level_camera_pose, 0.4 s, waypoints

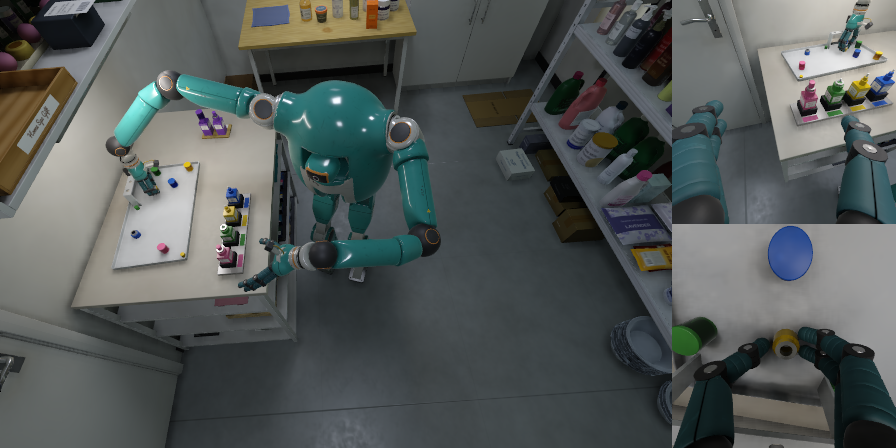R -815 1001 814, -1 100 0, 39 0 -92, 31, tips 0 -25 145, 12 24 146, -12 24 147. L -272 811 372, -87 47 14, 20 7 98, 126, tips 0 75 146, 12 -74 147, -12 -74 147. Base. Camera 1874, -4 85 52, 100 5 0
R296750453499600500539500408031t500500500i500500500m500500500 L432703343413547514520507598126t500500500i500500500m500500500 B500500500

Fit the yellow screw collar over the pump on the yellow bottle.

R296750453499600500540500408021t500504500i500493500m500497500 L432703343413547514519507598126
